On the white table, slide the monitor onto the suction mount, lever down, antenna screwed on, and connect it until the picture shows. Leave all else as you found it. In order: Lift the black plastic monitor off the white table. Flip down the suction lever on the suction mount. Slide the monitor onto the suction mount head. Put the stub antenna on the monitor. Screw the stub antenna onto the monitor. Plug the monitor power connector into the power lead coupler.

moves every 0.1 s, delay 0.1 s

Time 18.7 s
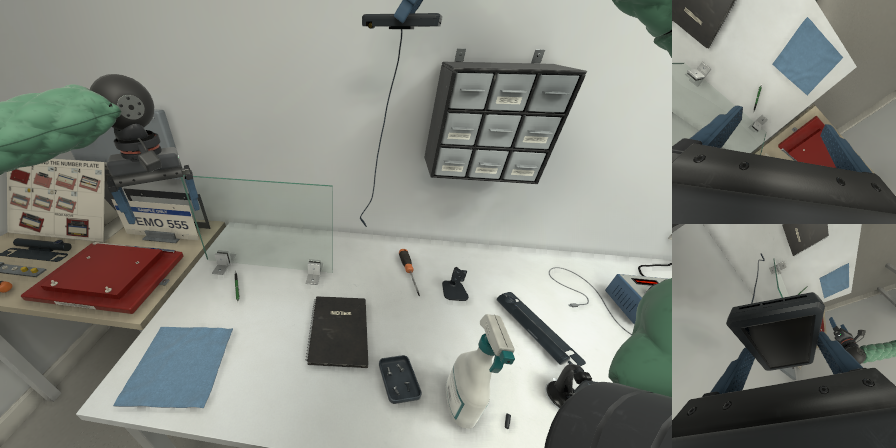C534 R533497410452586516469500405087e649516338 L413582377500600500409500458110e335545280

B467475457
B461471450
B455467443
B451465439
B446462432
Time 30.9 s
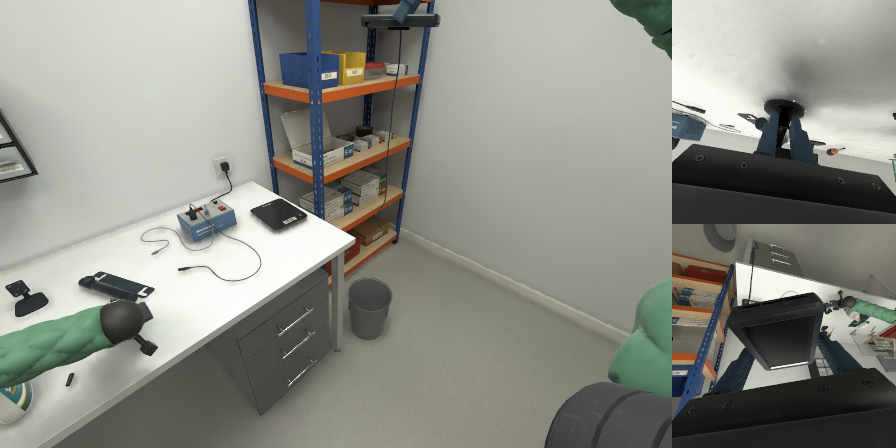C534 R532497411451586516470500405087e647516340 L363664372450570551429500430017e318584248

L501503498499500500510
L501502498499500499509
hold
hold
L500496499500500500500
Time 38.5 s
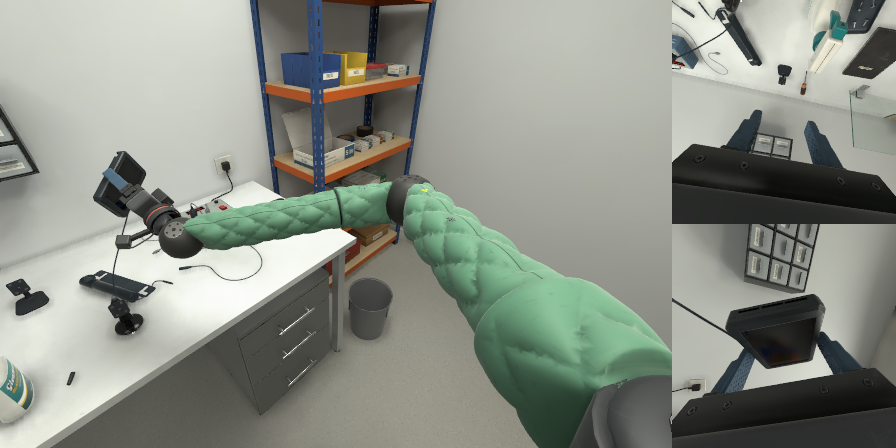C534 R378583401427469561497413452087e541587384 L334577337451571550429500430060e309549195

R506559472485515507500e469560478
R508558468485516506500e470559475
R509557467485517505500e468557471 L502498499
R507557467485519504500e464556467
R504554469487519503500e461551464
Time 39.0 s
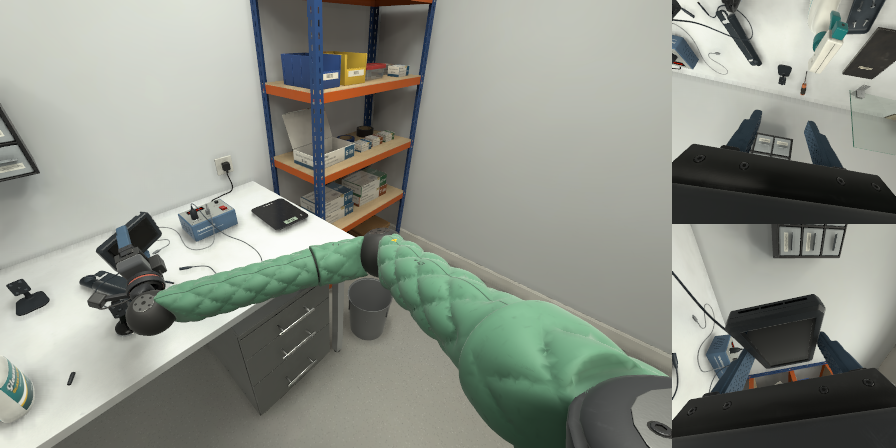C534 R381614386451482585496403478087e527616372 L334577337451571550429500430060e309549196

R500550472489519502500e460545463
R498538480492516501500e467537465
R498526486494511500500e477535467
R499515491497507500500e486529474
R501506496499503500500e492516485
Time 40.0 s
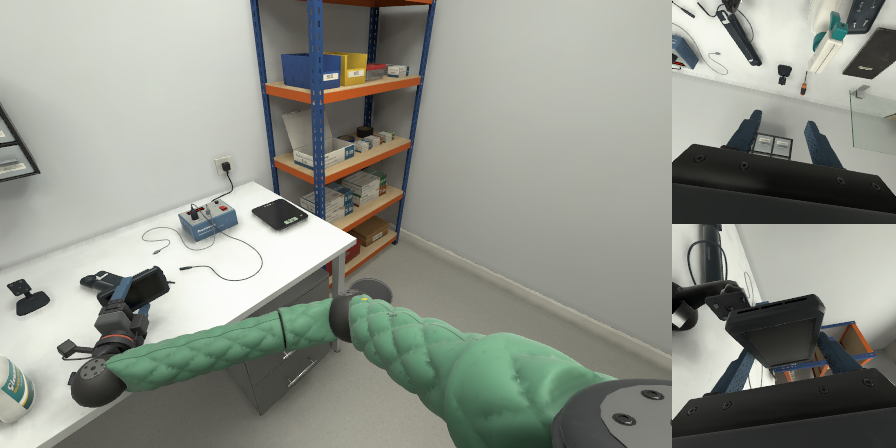C534 R380636375478497597495400496087e514637355 L335577338451571550429500430060e309549196

hold
hold
hold
R502498500 L503498500
R504498501 L504497500
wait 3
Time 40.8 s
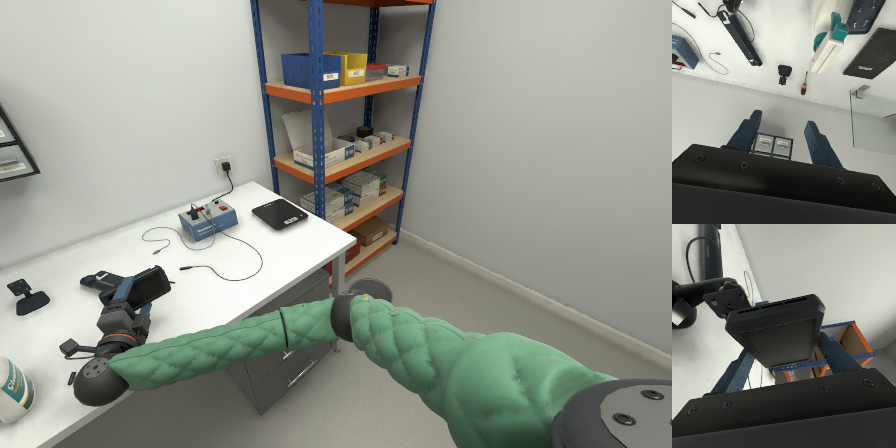C534 R381636375477497597495400496087e515637356 L335577338451571550429500430060e309549197

R497503496501501501500e492512487
R492510492501503501500e487525474
R486519486501504501500e479535459
R482524483501505501500e473530458
R483522486501505502500
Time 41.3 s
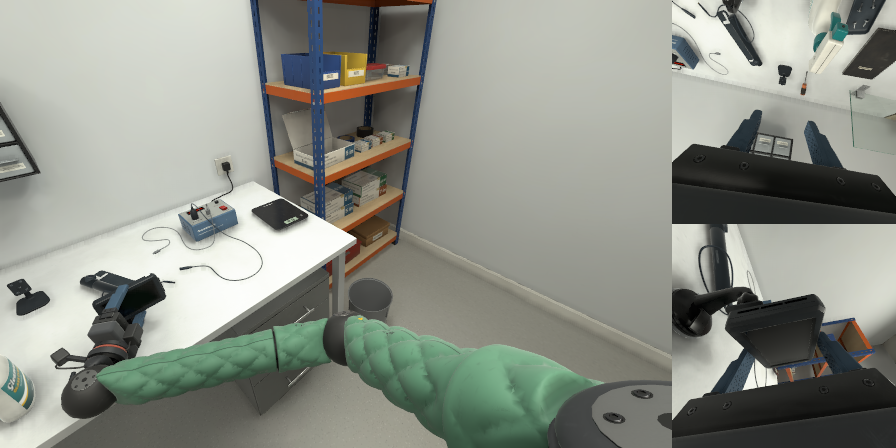C534 R375644371483496598496400495087e508648342 L335577338451571550429500430060e309549197

R487513494
R492506499500501501500
R496500501
R499498502 L502498500
hold
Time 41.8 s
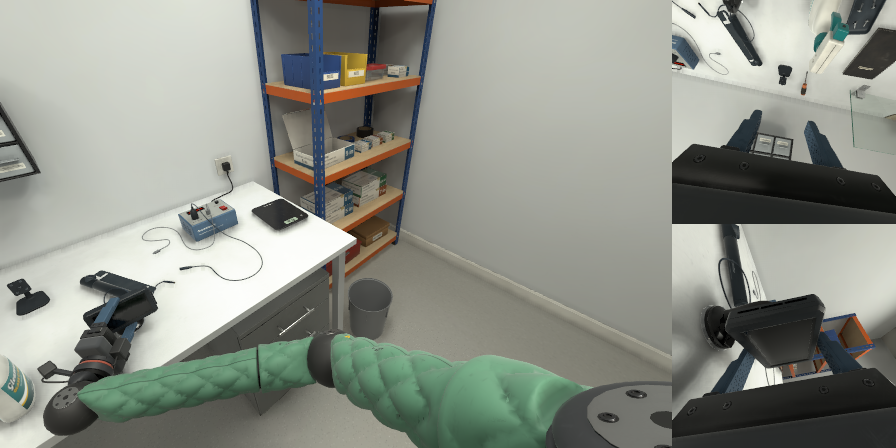C534 R370648370486495599497400495087e503650338 L335577338451571550429500430060e310549197

hold
hold
hold
R500497501
R500497503
R500498504
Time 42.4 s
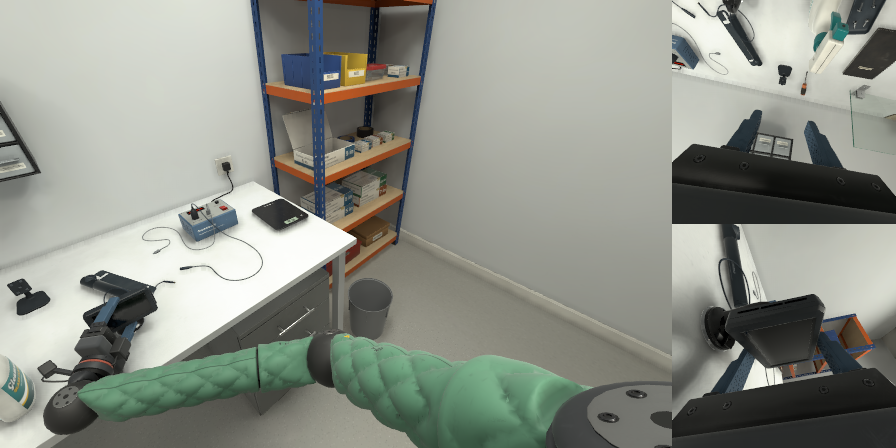C534 R370648371486495599497400495087e502650338 L335577338451571550429500430060e310549197

R500498503
R499498501
R498498501
R497498500
R497498499
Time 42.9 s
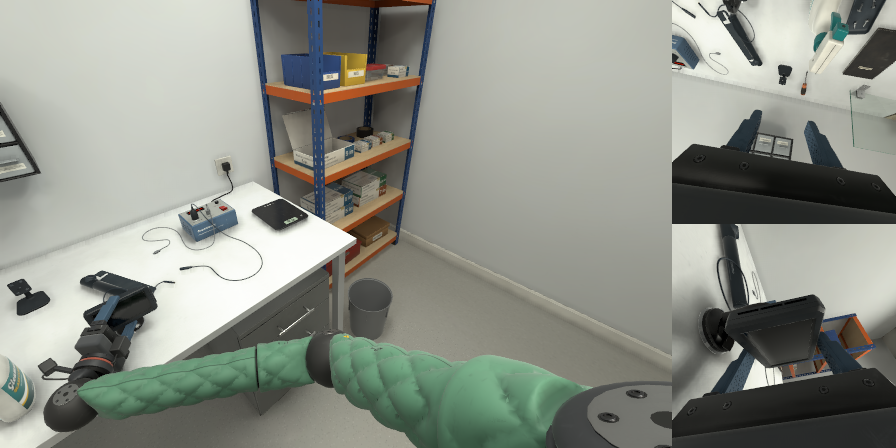C534 R369648371486495599497400495087e501650338 L335576338451571550429500430060e309549197

R497498499
R497498499
hold
R499499501
R500499502
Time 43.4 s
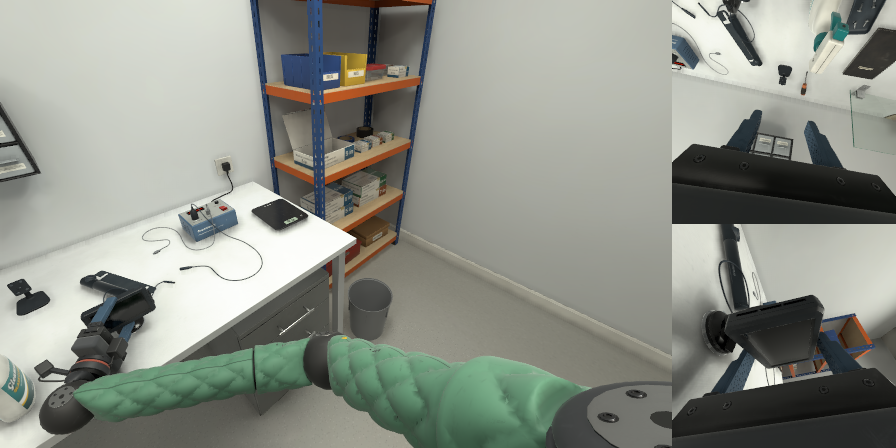C534 R368648370487495599497400495087e500650337 L335577338451571550429500430060e309549197

R501499503
R503498502
R505498502
R505498503e497497501
R505498503e496496501
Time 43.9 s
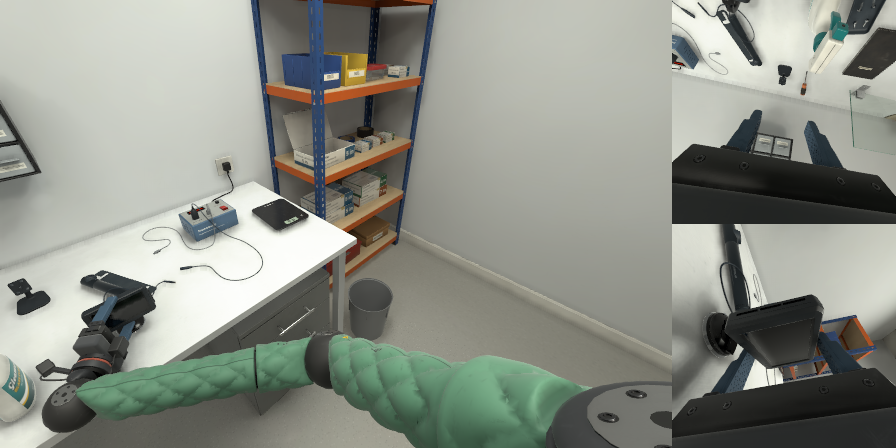C534 R369648371485495599498400495087e502650337 L335577338451571550429500430060e310549197

hold
R503498502
R501498501
hold
hold
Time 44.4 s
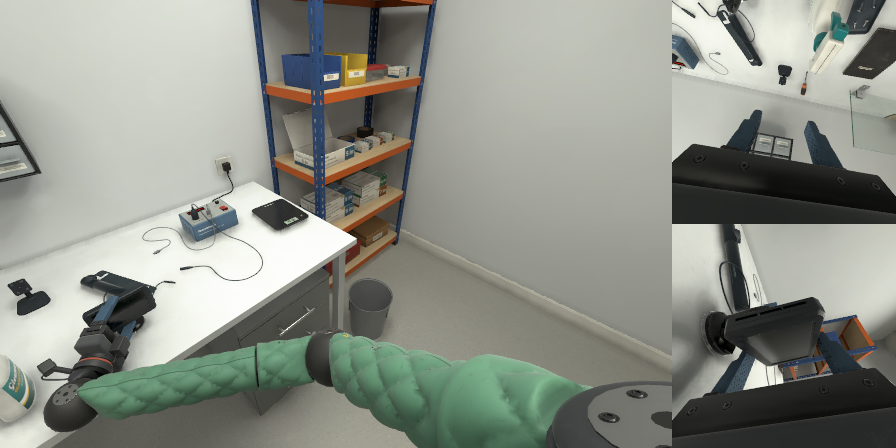C534 R369648371485495599498400495086e502649338 L335577338451571550429500430060e310549198

R501498501501501500500
hold
hold
R501498501
R500498501
R500499501
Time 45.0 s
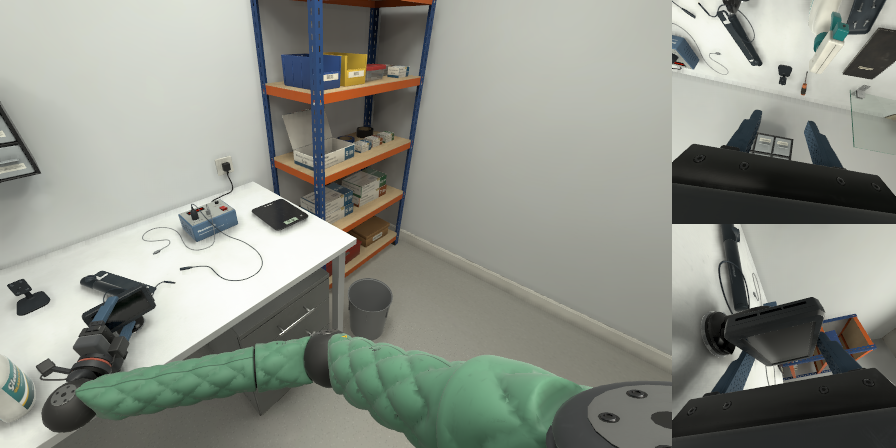C534 R368648371486495599498400495086e501649338 L335577338451571550429500430060e310549197

R500501501
R500502501
R500504501
R500505501
R500504501
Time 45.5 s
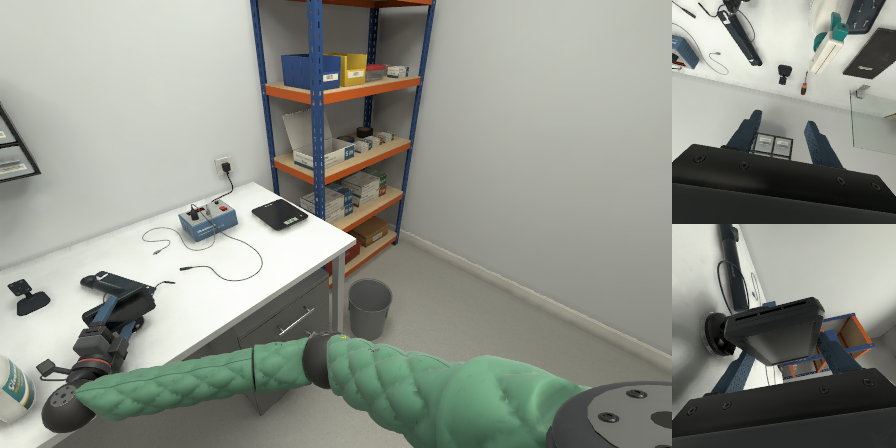C534 R368649372487494599498400494086e500650337 L335577338451571550429500430060e309549198

R500501501
R501500501
R501499501
R501498500
R501497500
R501496500
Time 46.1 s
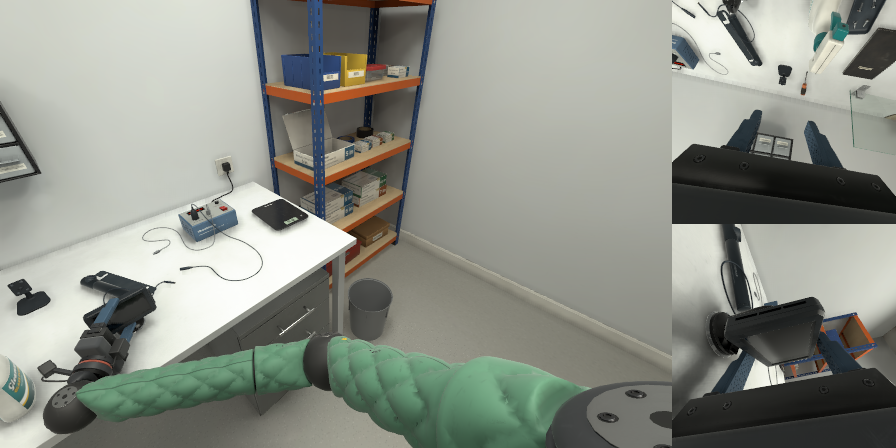C534 R368650371486495599499400495086e501650337 L335577338451571550429500430060e310549198

hold
hold
R501497500
R501498500501500499516
hold
hold
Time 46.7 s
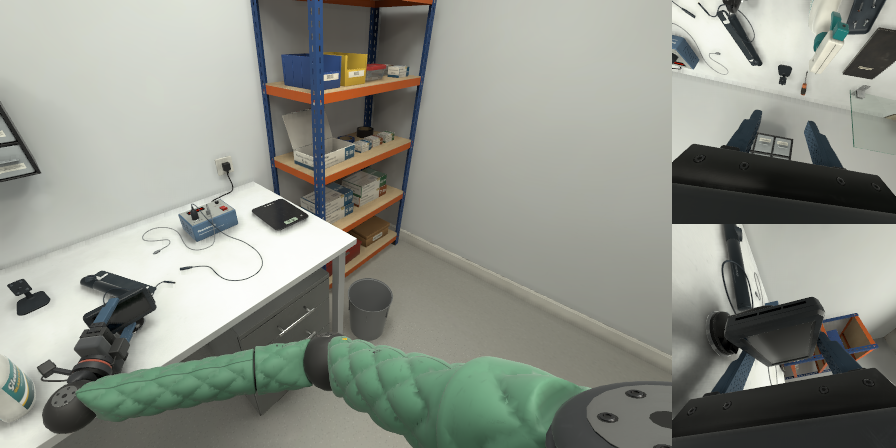C534 R368650371486496599498400495097e501650337 L335577338451571550429500430060e310549197

hold
R502499498
R505499495e498500500
R510498490e502502501
R517494483e508505500
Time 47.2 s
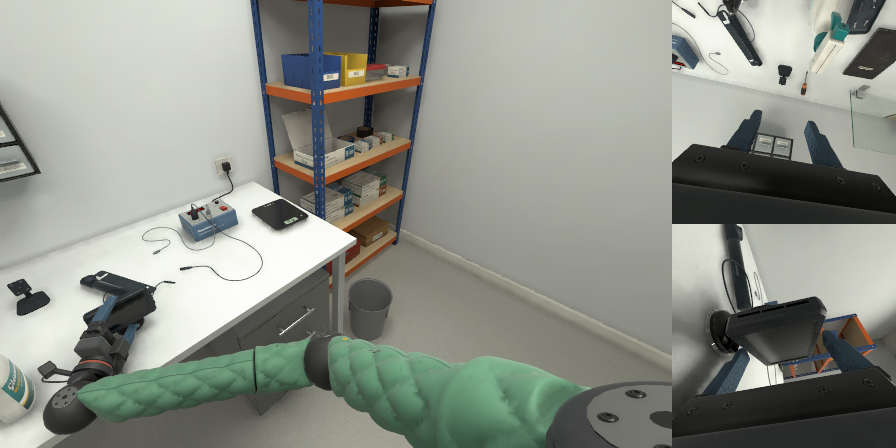C534 R369650370486495599497400495102e502650337 L335577338451571550429500430060e310549197

R523491478500500500508e512507499
R523484478e512509496
R520479481e510515488
R514480486e505513488
R509485492
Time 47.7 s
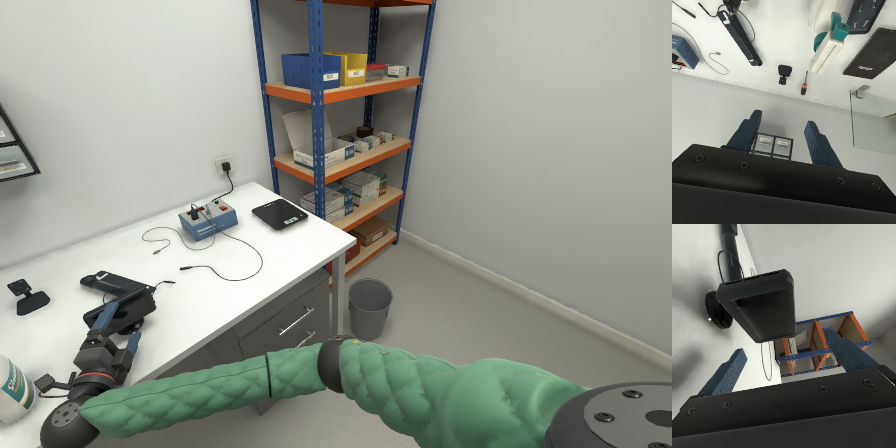C534 R379643360486496599497400495110e509656335 L335577338451571550429500430060e309549197

R505490497
hold
hold
hold
R502493499501499501500 L506498497498503502488
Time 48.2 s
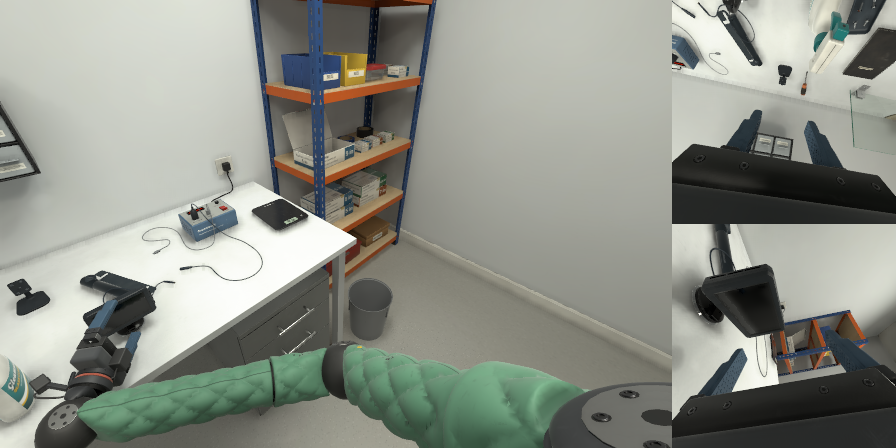C534 R380640359486495599497400495110e510656335 L335577338451571550429500430060e310549197

R503486499501498503460 L510498495496507505500
R504478503503494506460 L517497492492512508500
R503472508504489511460e514491518 L523497489488517512500
R501468516506483516463e524485528 L528499487484523515500
R500467523507477519500e532481533 L531501486482526517500
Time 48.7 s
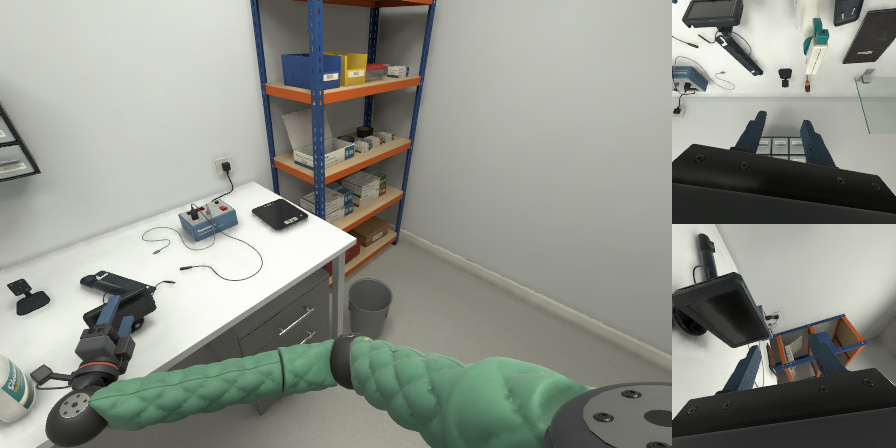C534 R381630362473486595513401490048e517653342 L344577334451571551416476452048e310548197

R498471531508473520500e540477537 L527507487482527518500
R497477536507469518500e544473540 L522514490482528518500
R497485542504467514500e546467540 L514522494482527518500
R497490549501465510500e547462540 L509529495481528518500
R497495553497464504500e543457537 L505533497481528518500
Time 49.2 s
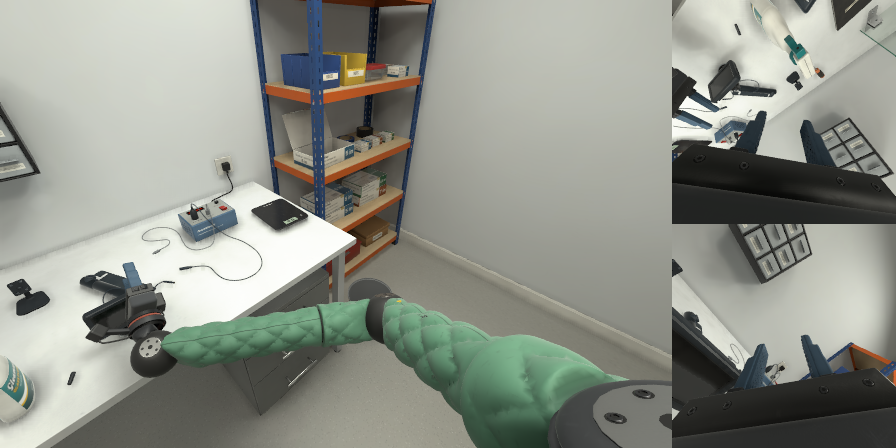C534 R379619382435466568545411498048e540638361 L353586329453572552420441508048e309548196

R498500554493464498500e537456533 L504535497482528518500
R499502555489467492500e530455529 L504534498483528519500
R500504555485470487500e520461523 L504535498483528519500
R501505554482475482500e510464519 L504535498483528518500
R502508551480479479500e500467516 L503533498483527518500
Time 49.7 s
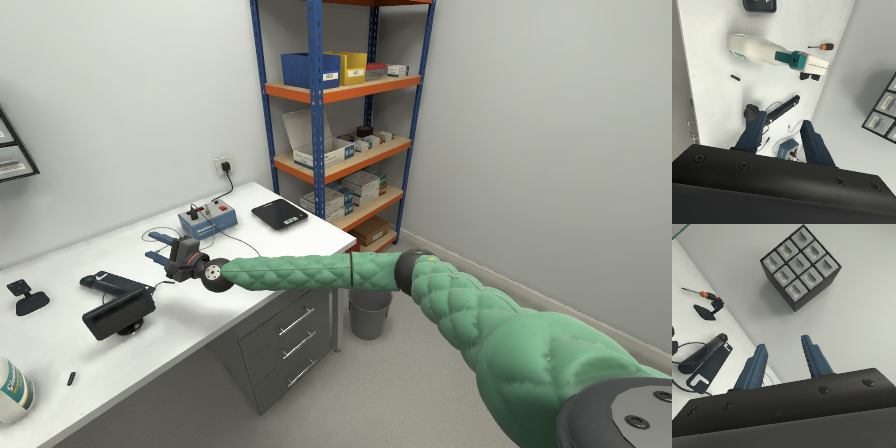C534 R378622409405488528523411539048e555617374 L354605328455572552460431561048e309551195

R503510543479485478500e492459518 L503531498484526517500
R503517534479490477500 L504528499486523515500
R503518525480493477500 L504527498487523515500
R503531520478496475500 L504531498485525517500
R504534518477499473500 L503533498484527518500e500502514
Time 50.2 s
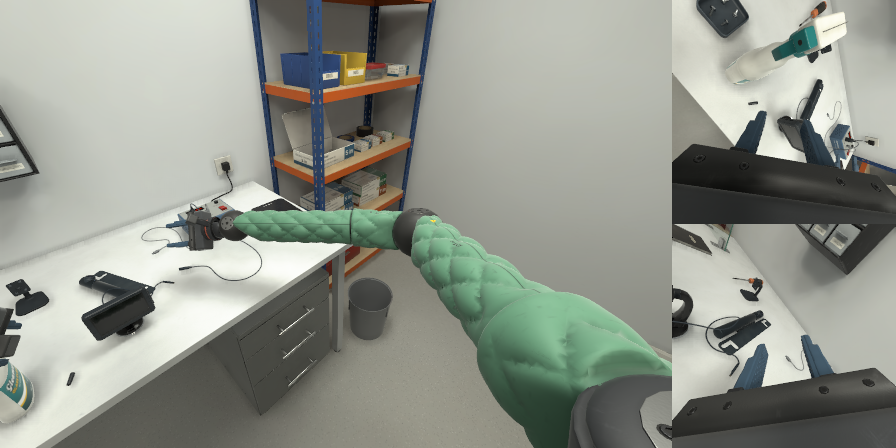C534 R379632426405532507482432571048e550592383 L355622327457573553513447584048e309554197

R506540515477502471500 L504535498484528519500e500502516
R506538513478505470500 L504534499484528519500e499502516
R507536512479508470500 L504534499484528519500e500503519
R507532510481509472500 L502536500485526517500e500502521
R507530509484510475500 L500541502487522515500
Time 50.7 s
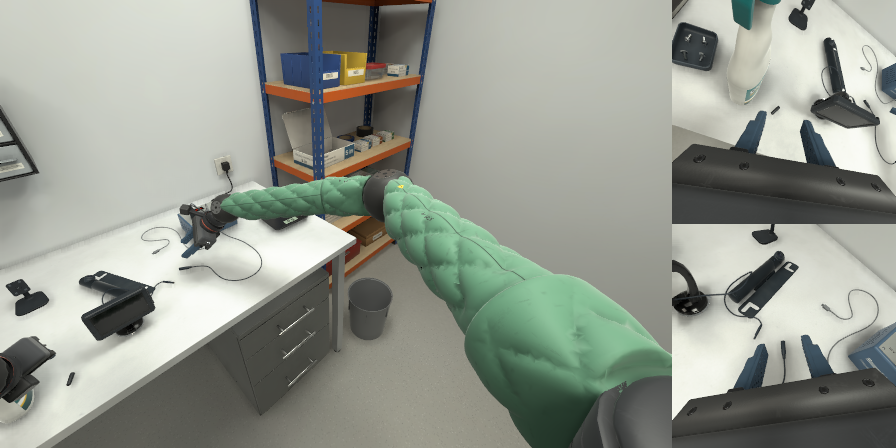C534 R382652433433573492468480593048e529573385 L356641327458573553567485573048e309554204

R505521507489509480500 L497540506491516511500
R505515504492507485500 L496540508494511507500
R503507502495504491500 L495534508497506504500
L496524507e501520512
L498513504
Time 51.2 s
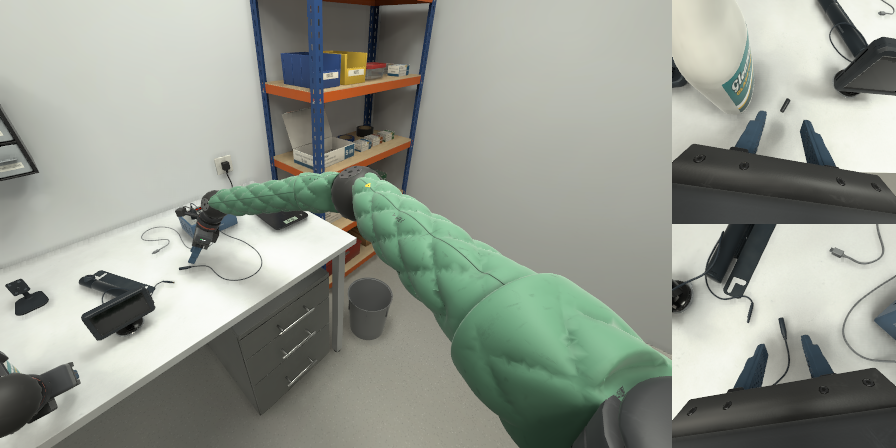C534 R383660435449585486475501597048e516572381 L354660331459574554579500561048e310561212

R502498499501500500500 L499505501500500500500
L501500500
hold
hold
R501498499
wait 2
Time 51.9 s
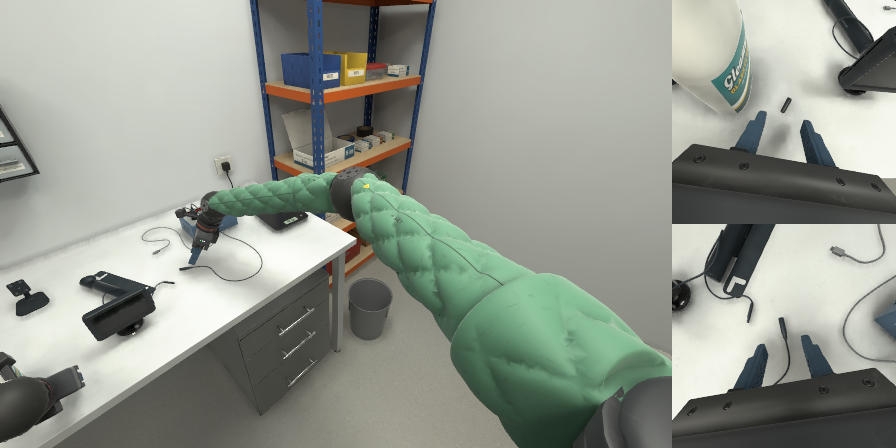C534 R383661435449585487475500597048e516572381 L353663331459574554579500561048e309563212

hold
L500499501502502501476
L499500502504504502500
L496502504506506504500
L495503506509508506500
L495504507511510506500
